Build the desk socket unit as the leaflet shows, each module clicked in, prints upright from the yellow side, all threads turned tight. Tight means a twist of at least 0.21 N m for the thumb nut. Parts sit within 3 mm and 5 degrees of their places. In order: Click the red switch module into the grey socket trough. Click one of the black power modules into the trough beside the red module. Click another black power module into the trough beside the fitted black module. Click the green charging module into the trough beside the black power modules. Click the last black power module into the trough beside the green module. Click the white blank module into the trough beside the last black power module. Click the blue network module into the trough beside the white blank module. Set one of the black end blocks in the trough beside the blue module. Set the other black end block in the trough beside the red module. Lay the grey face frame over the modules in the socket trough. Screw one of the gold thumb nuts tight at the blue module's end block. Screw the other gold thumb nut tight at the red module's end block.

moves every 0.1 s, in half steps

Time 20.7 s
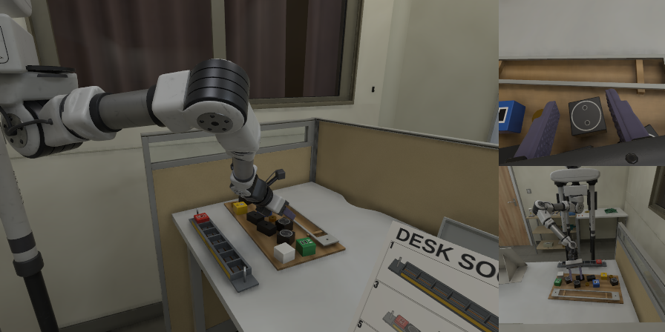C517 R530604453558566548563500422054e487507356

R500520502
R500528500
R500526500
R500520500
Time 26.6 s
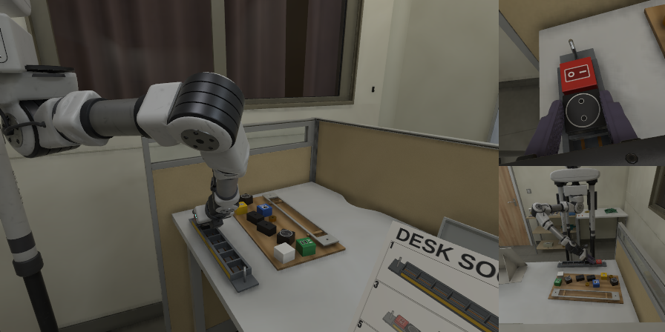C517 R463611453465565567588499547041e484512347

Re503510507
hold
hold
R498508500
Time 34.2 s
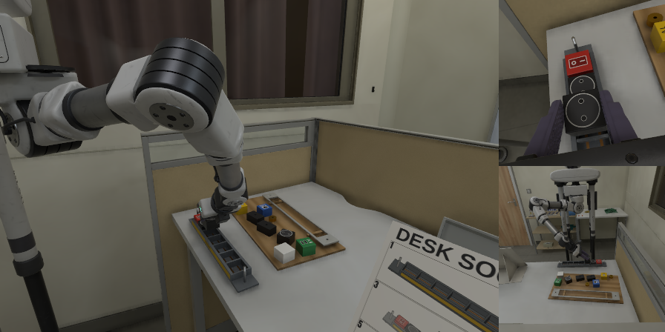C517 R468601443464566567588501547041e478503337

hold
hold
R500506500
R500512500
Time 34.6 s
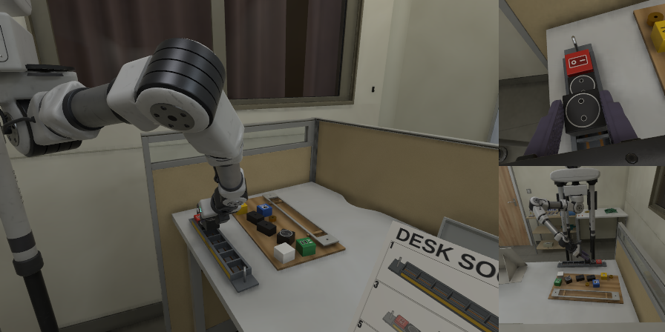C517 R468602443464566567588501547041e478503338

R500516500
R500520500
R500522500
R500526498
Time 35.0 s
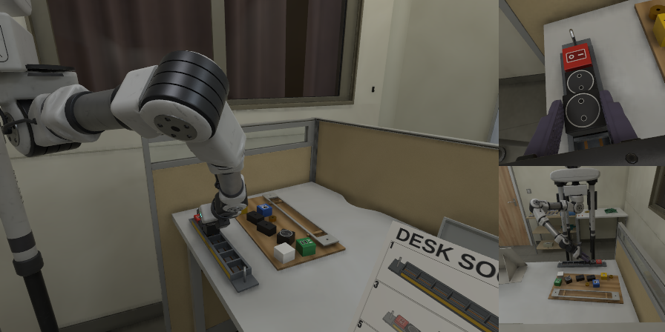C517 R468606443464566567588501547041e479507338

R500526500
R500528500
R500530500
R500528500
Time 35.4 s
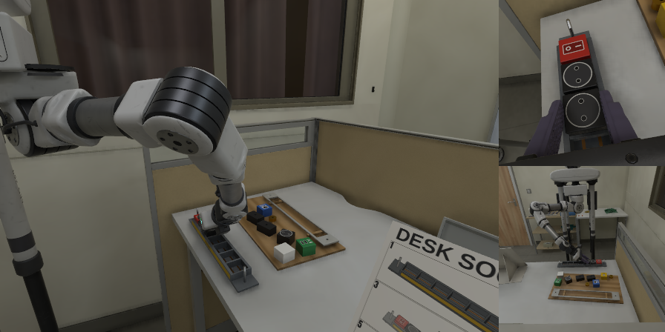C517 R468610443464565567588501547041e480511338

R500524500
R500518500
hold
hold
R500508500
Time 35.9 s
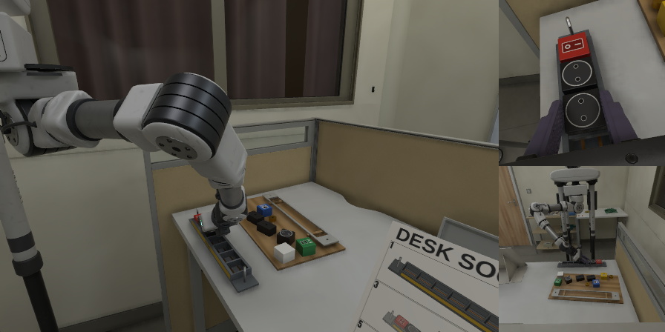C517 R468611443464565567588500547041e480512338

R500498500
R500496500
hold
hold
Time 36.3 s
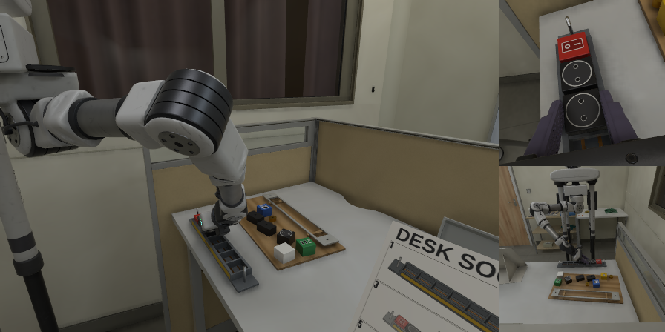C517 R468611443464566567588501547041e480511338

R500502500500500500513
R500506500
R500508500
hold
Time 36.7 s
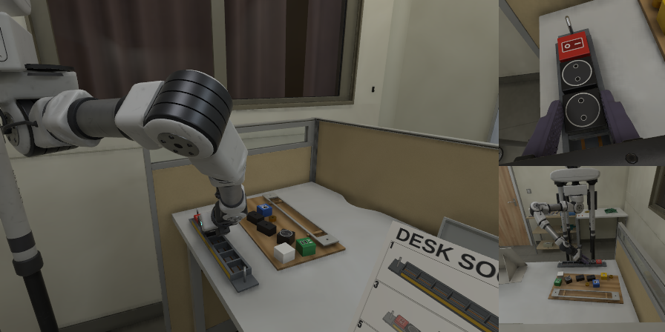C517 R468612443464565567588500547050e480511338

hold
hold
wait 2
R500492500
R500480500
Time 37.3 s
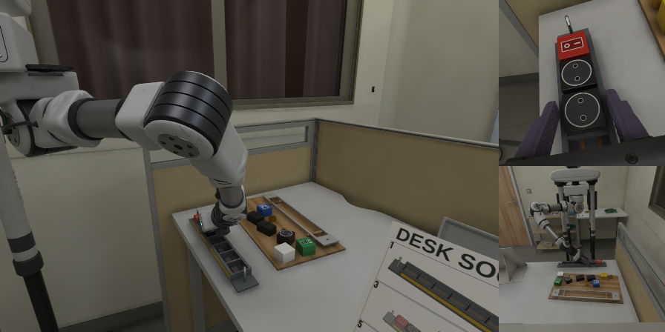C517 R468611443465565567588500547054e480511338

R504464499500504500500
R510458498500510500500
R518468499500520500500
R524484499500528500500
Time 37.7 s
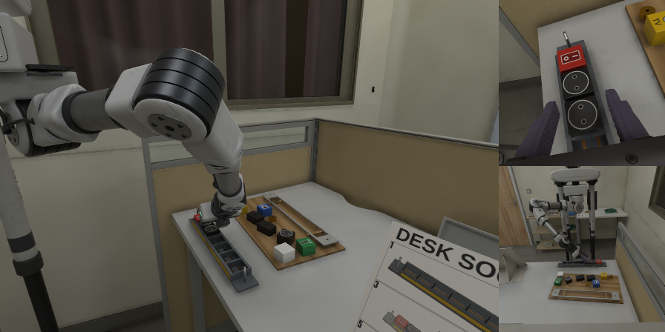C517 R470604443470566569592500540054e478505336

R530496498500534500500
R534500498500538500500
R536500497500540500500
R536500495500540500500
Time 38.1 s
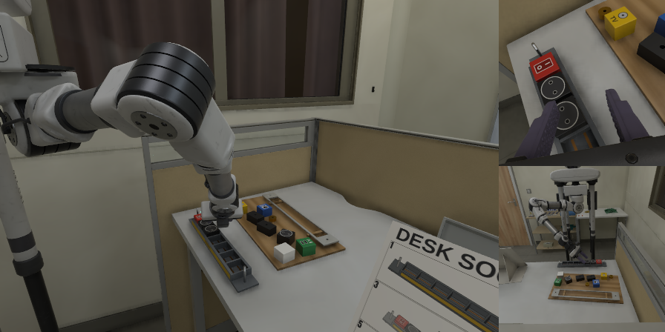C517 R476603442486565574598500518054e475504332

R536500495500540500500
R534500496500540500500
R536502495500538500500
R535502493500538500500e497510493
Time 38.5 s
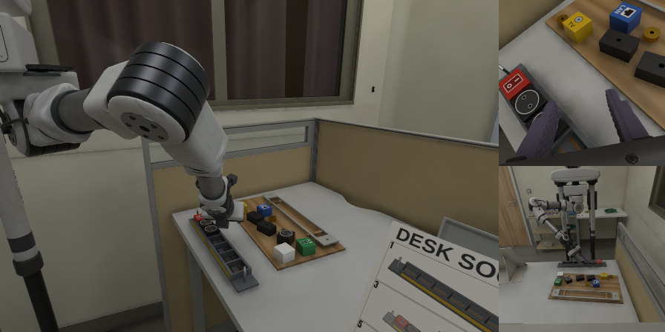C517 R485603441511565575599501486054e474505330

R535500493500540500500e496516491
R533500494500540500500e499518494
R535500493498538500500e505514503
R535500491498538500500e505518505
